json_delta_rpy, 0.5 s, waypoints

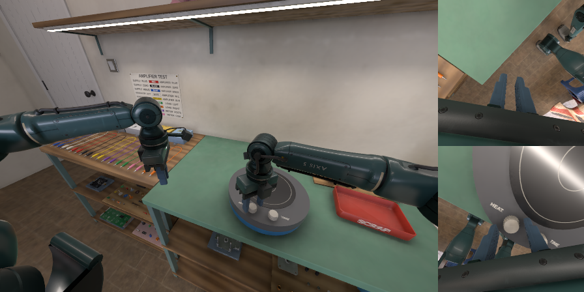R 434 39 91, 0 0 -100, 71 -71 0, 44. L 369 310 170, 0 0 -100, -87 -50 0, 16. Base. Camera 114 32 487, 80 30 -51, 35 -94 0

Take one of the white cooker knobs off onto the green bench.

{"right": {"position": {"x": -0.1, "y": 0.0, "z": -7.4}, "rotation": {"roll": -0.1, "pitch": 0.4, "yaw": 0.0}, "grip": 0.00}, "left": {"position": {"x": -0.2, "y": -0.3, "z": 0.1}, "rotation": {"roll": 0.0, "pitch": -0.2, "yaw": 0.0}}, "base": {"forward": 0.1, "left": 0.0, "turn_left": 0.0}}
